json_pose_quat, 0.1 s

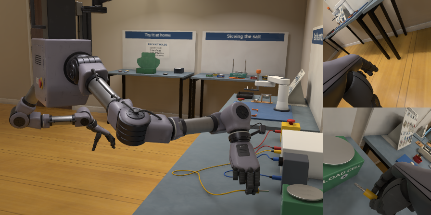R 365 -731 865, 11 3 -99, -45 -89 -8, 7, tips 15 35 124, 22 60 125, 5 55 125, -12 43 56, -28 40 51. L 298 333 688, 0 0 -100, -100 1 0, 96, tips 15 12 123, 26 -105 124, 5 -106 125, -16 -106 122, -40 -102 103. Base. Camera -340 -1427 1301, 49 85 -20, 87 -49 2
{"right": {"position": [0.365, -0.731, 0.865], "rotation": [0.030, -0.971, 0.234, -0.048], "gripper": 0.007, "thumb": [0.015, 0.035, 0.124], "index": [0.022, 0.060, 0.125], "middle": [0.005, 0.055, 0.125], "ring": [-0.012, 0.043, 0.056], "little": [-0.028, 0.040, 0.051]}, "left": {"position": [0.298, 0.333, 0.688], "rotation": [0.001, 0.704, -0.710, 0.000], "gripper": 0.096, "thumb": [0.015, 0.012, 0.123], "index": [0.026, -0.105, 0.124], "middle": [0.005, -0.106, 0.125], "ring": [-0.016, -0.106, 0.122], "little": [-0.040, -0.102, 0.103]}, "base": [0.000, 0.000, 0.000]}

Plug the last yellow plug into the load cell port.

{"right": {"position": [0.366, -0.730, 0.865], "gripper": 0.000, "thumb": [0.017, 0.055, 0.116], "index": [0.021, 0.049, 0.121], "middle": [0.005, 0.046, 0.121], "little": [-0.027, 0.040, 0.051]}, "left": {"position": [0.298, 0.334, 0.688]}}
